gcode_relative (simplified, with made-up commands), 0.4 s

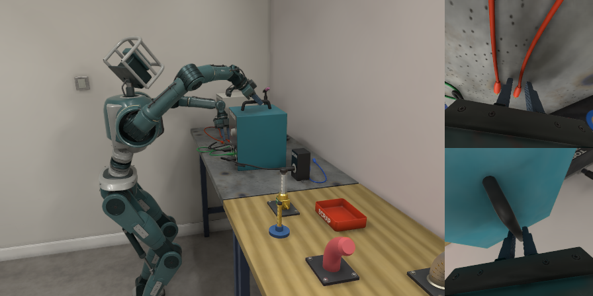R 637 -73 1191, 70 14 -70, 10 95 29, 16. L 562 332 899, 8 -37 -93, 98 19 1, 26. Base. Camera 93 -1645 1487, 21 93 -30, 97 -23 -3

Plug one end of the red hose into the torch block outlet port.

T1 G91 G1 X0.0 Y0.0 Z0.0 A0.0 B0.0 C0.0 S0.4
T2 G91 G1 X4.5 Y-21.7 Z-2.3 A0.1 B0.4 C-0.3 S26.2
